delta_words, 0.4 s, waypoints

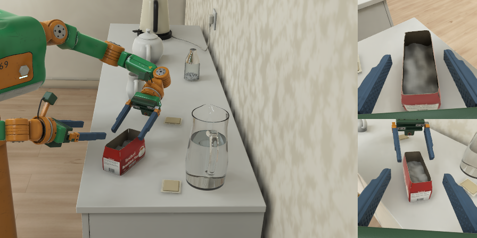R -209 641 1204, 61 34 71, 75 1 -66, 80. L -117 702 1315, -40 45 -80, -89 0 45, 80. Camera 797, 2 44 90, 100 -4 0

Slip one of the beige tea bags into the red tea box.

R right 40 down 44 away 41 tipnear 4 ccw 7 tipleft 4 L right 39 up 48 away 49 tipaway 1 ccw 9 tipright 1
